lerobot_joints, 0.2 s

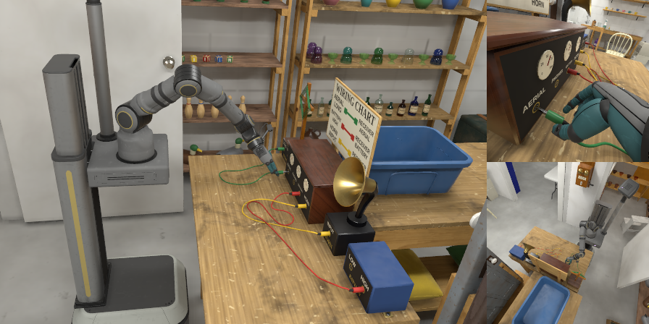R joints 33 47 40 104 77 -58 -7, 577 -103 49, 56 -1 -83, -2 -100 0, 13, tips 13 21 104, 13 58 105, 5 37 62. Torso joints 521. Base. Camera 171 -1448 847, 18 86 -48, 98 -17 6
{"j1.pos": 32.9, "j2.pos": 47.2, "j3.pos": 40.4, "j4.pos": 104.4, "j5.pos": 76.8, "j6.pos": -58.4, "j7.pos": -6.9, "grip.pos": 17, "thumb_x.pos": 13.0, "thumb_y.pos": 21.4, "thumb_z.pos": 104.4, "index_x.pos": 12.8, "index_y.pos": 58.1, "index_z.pos": 105.3, "middle_x.pos": 5.2, "middle_y.pos": 36.8, "middle_z.pos": 62.1, "t1.pos": 521.2, "forward.pos": 0.0, "left.pos": 0.0, "turn_left.pos": 0.0}

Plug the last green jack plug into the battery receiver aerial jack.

{"j1.pos": 32.8, "j2.pos": 47.5, "j3.pos": 40.2, "j4.pos": 104.1, "j5.pos": 76.8, "j6.pos": -58.4, "j7.pos": -7.1, "grip.pos": 17, "thumb_x.pos": 13.2, "thumb_y.pos": 21.8, "thumb_z.pos": 103.9, "index_x.pos": 12.5, "index_y.pos": 58.1, "index_z.pos": 105.5, "middle_x.pos": 5.0, "middle_y.pos": 37.0, "middle_z.pos": 61.6, "t1.pos": 521.2, "forward.pos": 0.0, "left.pos": 0.0, "turn_left.pos": 0.0}
